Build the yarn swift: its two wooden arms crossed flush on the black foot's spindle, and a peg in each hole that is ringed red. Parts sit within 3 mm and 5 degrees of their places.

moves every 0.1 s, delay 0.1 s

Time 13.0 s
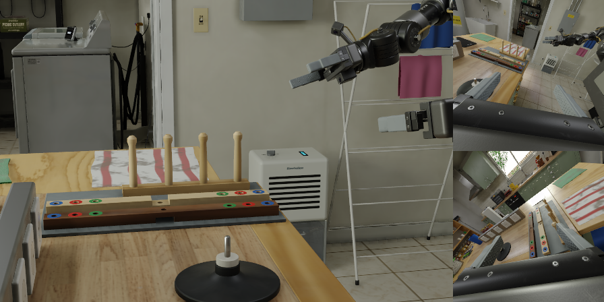C514 R541551632410526465478542588110e645509699 L568547489467524591594496535110e629570396

hold
B500500506
B500500521
R500500499 L500500499 B500500540
B500500554
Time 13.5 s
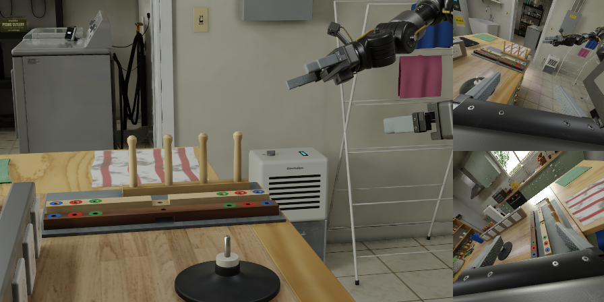C514 R538551628411526462475542587110e642509698 L570547486463524590592496539110e632570395

R499499497 L501500497 B500500558
B500500552
B500500538
L500500502 B500500519
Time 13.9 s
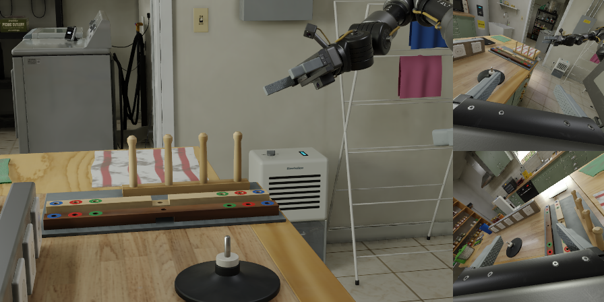C514 R526551605418526449461541582110e618509692 L581547470450524583585496552110e656570391

R501501503 L499500503
hold
hold
hold
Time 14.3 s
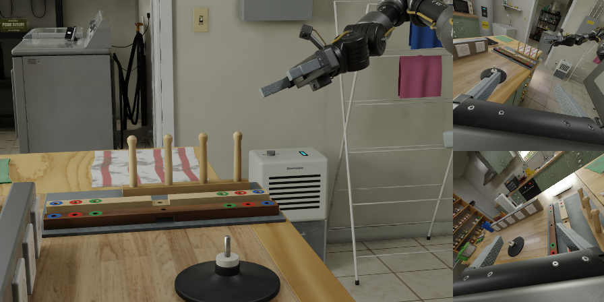C514 R525551604419526447460542582110e613509691 L582547469448524582584496554110e661570391

hold
R501502507500500504460
R502504517499501509460
R504507527499501514460
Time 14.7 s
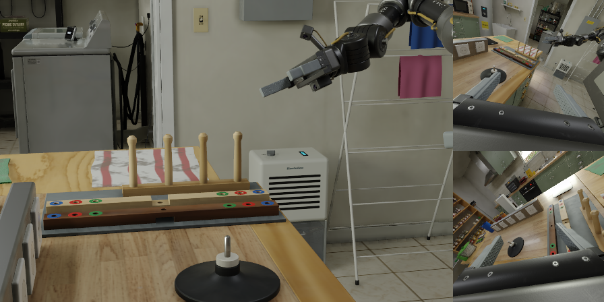C514 R526552605418523447459540582110e614509691 L582547469448524582584496554110e661570391

R505508531498502517460
R504510531498502518465
R503511528498502519500
R501514521498502517500
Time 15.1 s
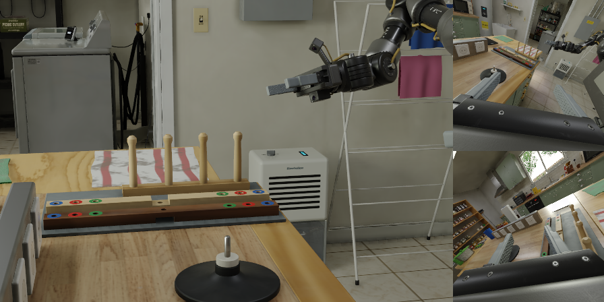C514 R528555617414504449452533582058e617514692 L582547469448524582584496554110e661570391

R500517512498503515500
R496522500498502512500
R492526489499502510500
R484531475499502505500
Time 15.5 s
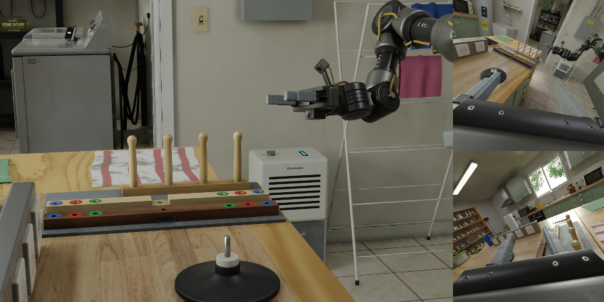C514 R527562620414486451449525582058e609526692 L582547469448524582584496554110e661570391

R477533465500503500500
R470532460503503495500
R465529461505504491500
R462526465507504486500
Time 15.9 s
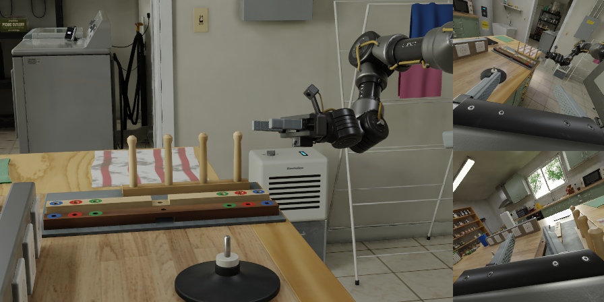C514 R517575607412488454452524585058e594545686 L582547469448524582584496554110e661570391

R460523469508504484500
R461519477510504483500
R464515484510504484500
R467511491510504485500
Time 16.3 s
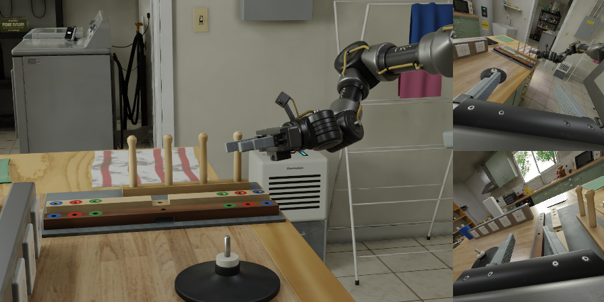C514 R502583595410511458461523589058e584551680 L582547469448524582584496554110e661570391

R470510495509504486500e483485492
R472509500509504487500
R473508502509504487500
R473508505510504487500
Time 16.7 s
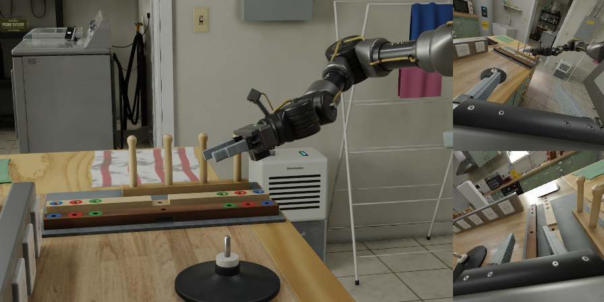C514 R490587593411531466470518594058e577547676 L582547469448524582584496554110e661570391

R472508507510504488500
R472510510511504487500
R472512512511504487500
R474516514511504488500
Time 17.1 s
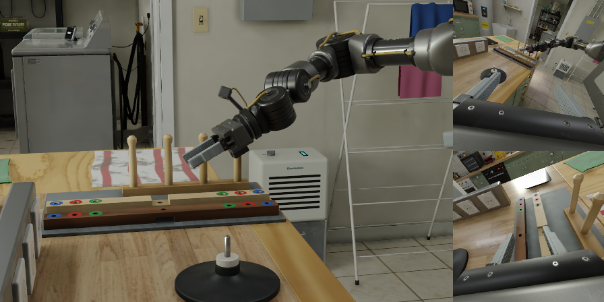C514 R479591596416549476477509597058e569543671 L582547469448524582584496554110e661570391

R479522513509503490500
R487525510507502493500
R493525506
R498518503
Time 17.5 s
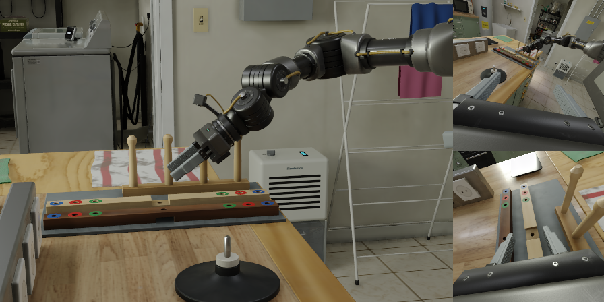C514 R471599601422561485481501598058e562543663 L582547469448524582584496554110e661570391

R500509501
hold
hold
hold
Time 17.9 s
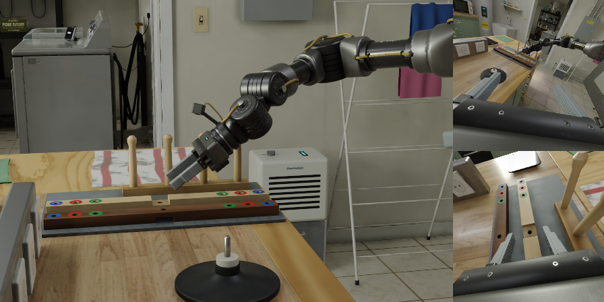C514 R471603601422561485481500598058e562545663 L582547469448524582584496554110e661570391

hold
R500512500500500499490
R500523500
R500528500
R500523500
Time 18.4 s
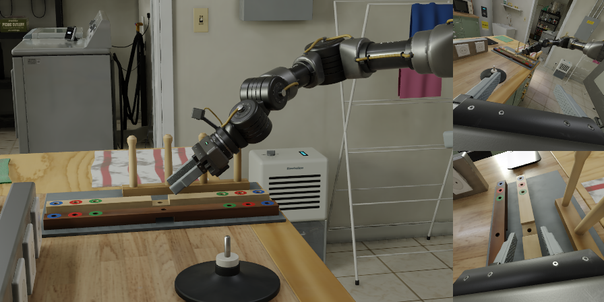C514 R471607601423562485481500598048e561546662 L582547469448524582584496554110e661570391

R501513500
R501505500
hold
R500500500500500500460
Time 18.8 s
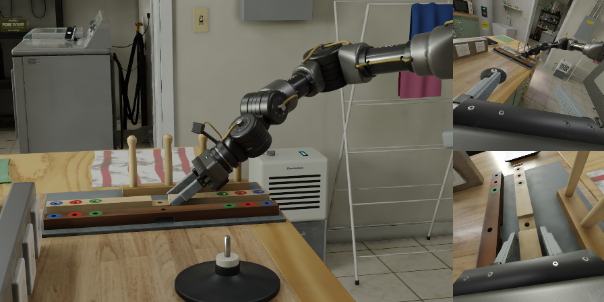C514 R471613601423562485481500598048e561549661 L582547469448524582584496554110e661570391

R500500500500500500460
R500500500500500500460
R500500500500500500460
R500500500500500500490
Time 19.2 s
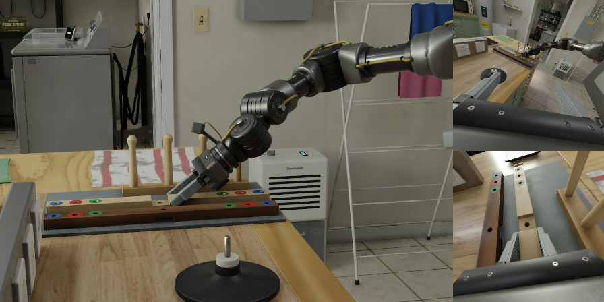C514 R471613601423562485481500598036e561549661 L582547469448524582584496554110e661570391

R500500500500500500490
R500500500500500500490
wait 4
R501486500e499490501
R501471500
R500452497500499501500
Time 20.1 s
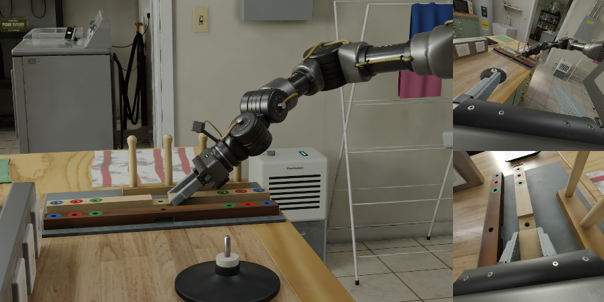C514 R471611601423562485481500598036e561548661 L582547469448524582584496554110e661570391

R502445493500497501500
R504448485500493501500
R506458477500489501500
R508473467500485501500
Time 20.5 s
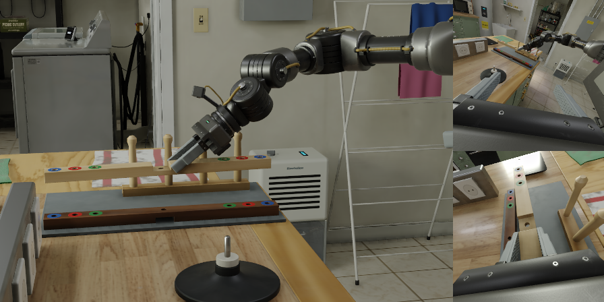C514 R472592597424562480475500597036e561540663 L582547469448524582584496554110e661570391

R509484461500482500500
R511492457500480500500
R512496456500479501500
R513499457499479501500e492498489
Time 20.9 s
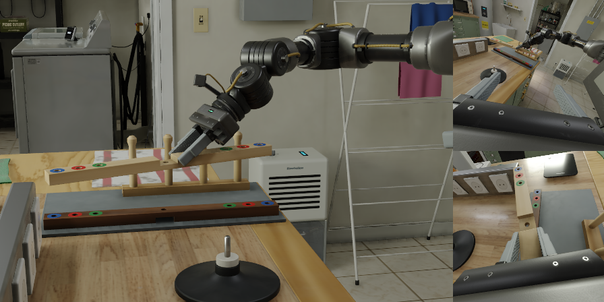C514 R476586582431562462452500587036e559538661 L582547469448524582584496554110e661570391

R513499457499479500500e491498489
R513498457500479500500
R513498457500479500500
R514499458500479501500
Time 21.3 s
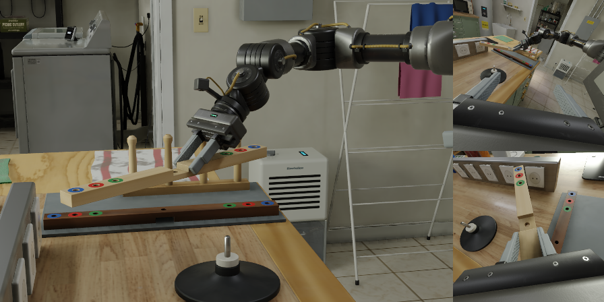C514 R481586565446562444428500570036e555538656 L582547469448524582584496554110e661570391

R514499458499480501500
R515499458499480500500
R514499458500479500500
R514499458500479500500
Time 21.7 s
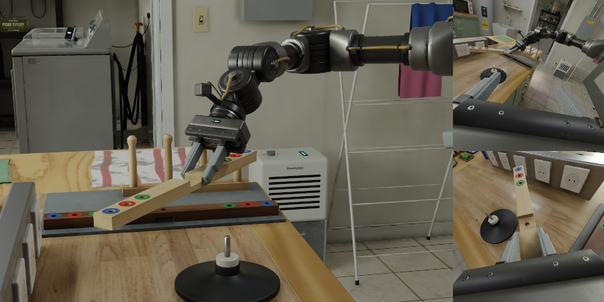C514 R487586548464562430411500546036e550538648 L582547469448524582584496554110e661570391

R514499459500479500500
R515499459500480500500
R515499460500480501500
R515499459499480501500
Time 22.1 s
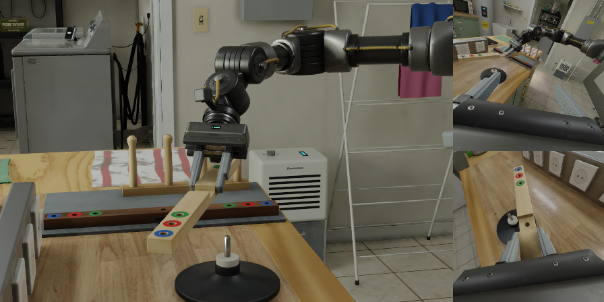C514 R492586532486563423402500518036e544537635 L582547469448524582584496554110e661570391

R514499461499480500500
R513502464499482500500
R511506469500484500500
R508512478500489500500
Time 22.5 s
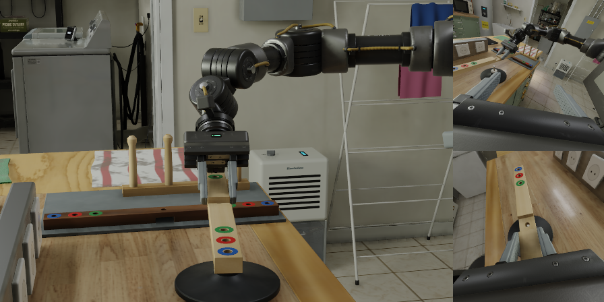C514 R498587517507562422400500492036e539536618 L582547469448524582584496554110e661570391

R506514486500493500500
R503512494500497500500
R502506498
hold
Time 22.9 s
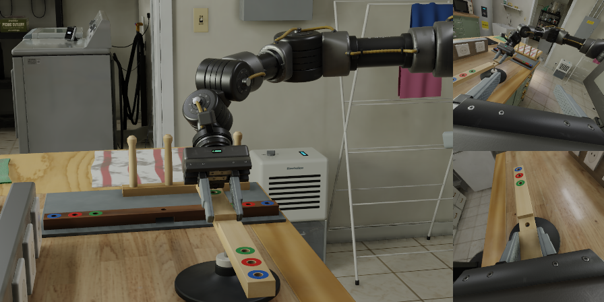C514 R500592511514562423402500482036e538537609 L582547469448524582584496554110e661570391

hold
hold
hold
R500500501499499500500
R500501501
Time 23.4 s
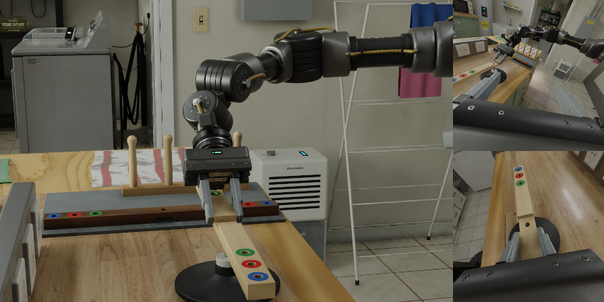C514 R500592511514562423402500482036e538537608 L582547469448524582584496554110e661570391

R500503501
R501504500
R501506500
R501506500
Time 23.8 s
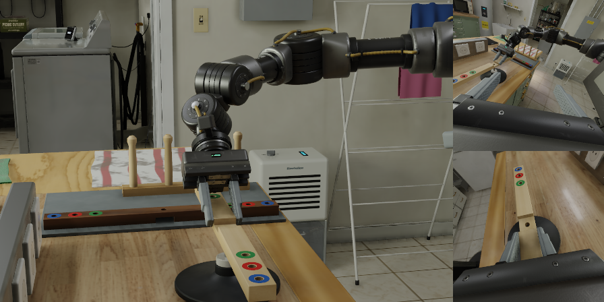C514 R500594512515562423402500481036e538538608 L582547469448524582584496554110e661570391

R500506500
R500505500
R500505500
R500505501
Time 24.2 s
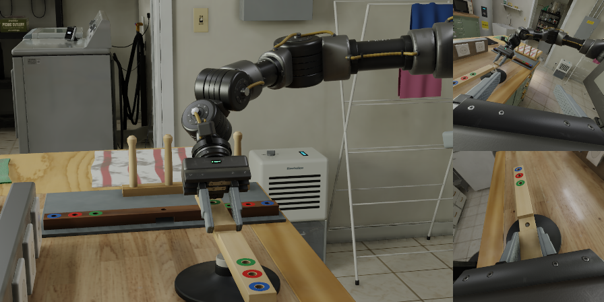C514 R500596512515562423402500481036e538539608 L582547469448524582584496554110e661570391

R500505501
R501506500
R501506500
R501506500
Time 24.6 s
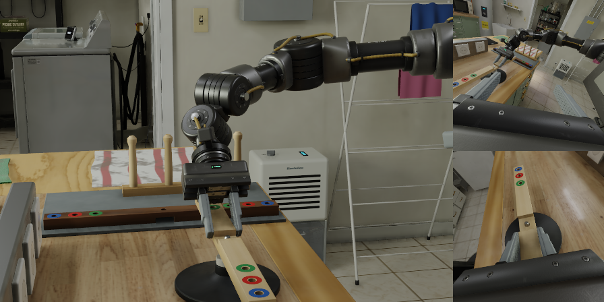C514 R500599512515562423402500481036e538541607 L582547469448524582584496554110e661570391

R500505500
R500505500
R500505501
R500505501
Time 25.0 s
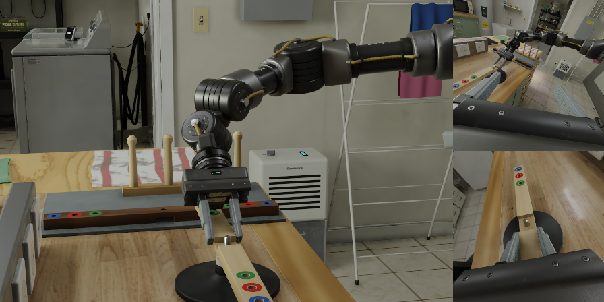C514 R500601512515562423402500481036e538542607 L582547469448524582584496554110e661570391

hold
hold
R501500500500500500522
hold
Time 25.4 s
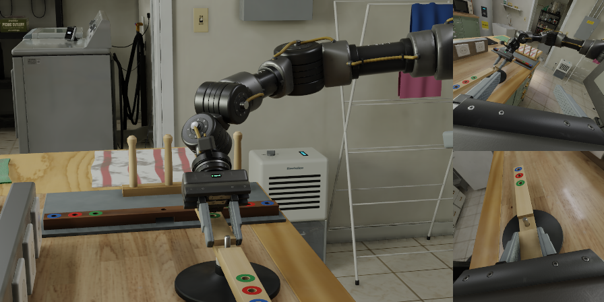C514 R500602512515562423402500481036e538543607 L582547469448524582584496554110e661570391

hold
hold
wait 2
R500487500
R499473501500501500500
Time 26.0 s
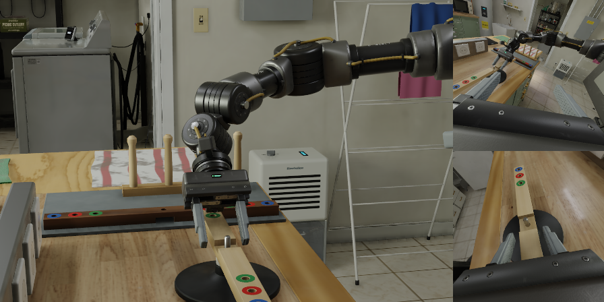C514 R500602512515562423402500481058e538543607 L582547469448524582584496554110e661570391

R498463503500503500500
R498466508500505500500
R495475515500510500500
R492486521500514500500
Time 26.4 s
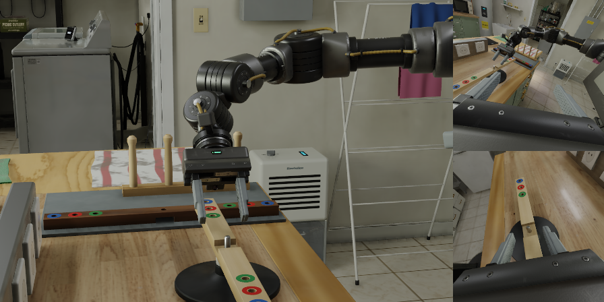C514 R499591513512562422401500485058e538537611 L582547469448524582584496554110e661570391

R489494527500518500500
R488498530500520500500
R488500532500522500500
R488499532499522500500
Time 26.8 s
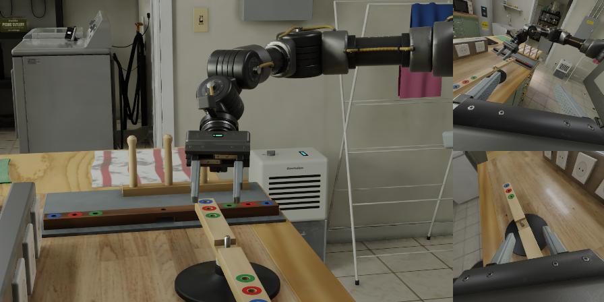C514 R495587523494562422400500507058e541538625 L582547469449524582584496554110e661570391

R488499532499522500500e511501532
R488501533500521500500e511499528
R488500533500521500500
R488500534500521500500
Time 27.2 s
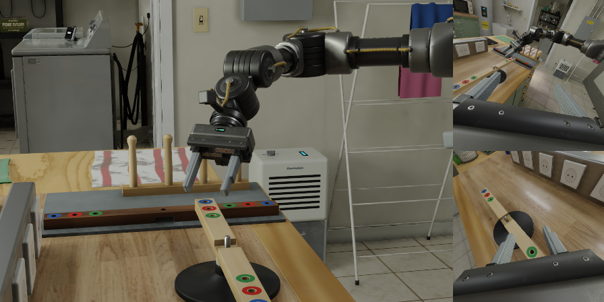C514 R491587535471561427407500537058e545539638 L582547469449524582584496554110e660570391

R488500533500522500500
R488500533500522500500
R489500533500522500500
R489500535500522500500
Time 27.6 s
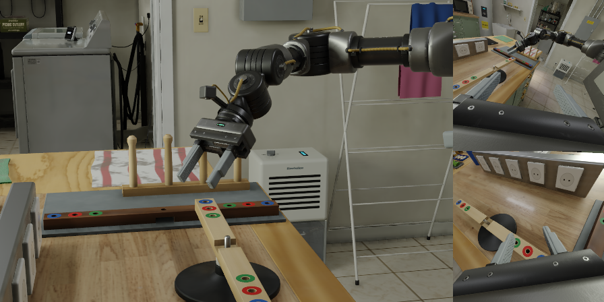C514 R486587548451561438422500562058e549539646 L582547469448524582584496554110e661570391

R489500535501521500500
R489500535501521500500
R489500535500522500500
R490501535500522500500
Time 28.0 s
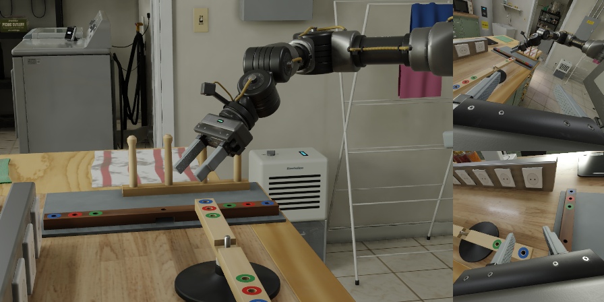C514 R481587562435562455443500582058e552539651 L582547469448524582584496554110e661570391

R490506535500521500500
R491511532501520500500
R493521527501517500500
R494529521500513500500e500509497
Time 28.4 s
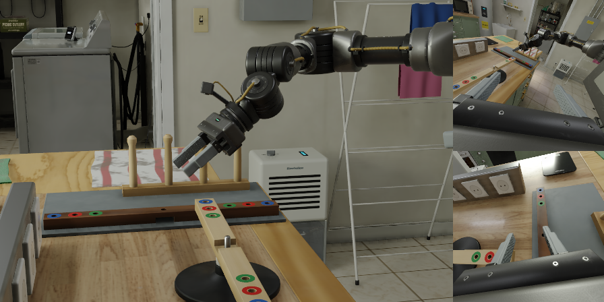C514 R478589576425562475469500595058e553540652 L582547469448524582584496554110e661570391

R497533513500508500500
R499530507
R500519502
R500509501
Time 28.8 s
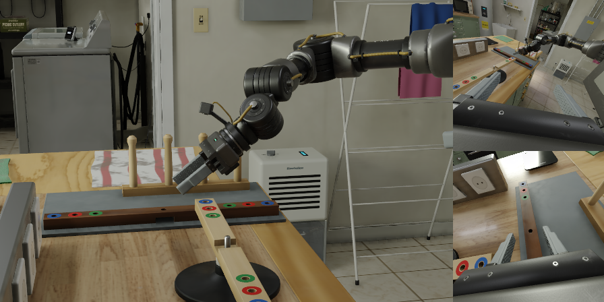C514 R476601582423562485481500598058e553544651 L582547469448524582584496554110e661570391

R500502499
hold
hold
R500500500500501500500
